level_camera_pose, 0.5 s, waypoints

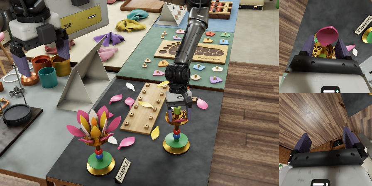R -234 325 640, 0 100 0, 68 0 74, 94. L 120 766 975, 3 95 -31, -100 1 -6, 61. Base. Camera 975, -3 55 83, 100 5 0
R442581410500600500568500574094 L530691494503595469400501494061 B500500500

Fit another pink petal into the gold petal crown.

L528688495503595469400501494066
